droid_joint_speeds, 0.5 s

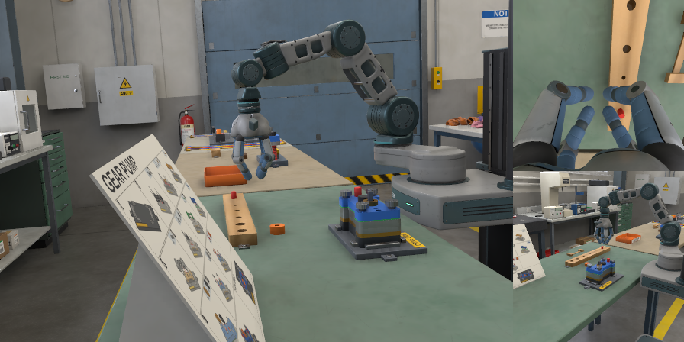R joints 68 -79 26 86 -1 67 57, 540 -69 959, -1 1 -100, 70 -71 -1, 27, tips 0 -23 157, 23 0 157, 0 23 158, -23 0 158. Torso joints 567. Base. Camera 656 1271 1177, -9 -98 -16, -99 10 -6

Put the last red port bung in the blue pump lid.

[-0.13, 0.46, 0.31, -0.34, 0.00, 0.03, -0.33, 0.83, 0.000, 0.000, 0.000, 0.000, 0.000, 0.000, 0.000, 0.000, 0.000, 0.000, 0.000, 0.000, 0.000, 0.000, 0.000, 0.000]
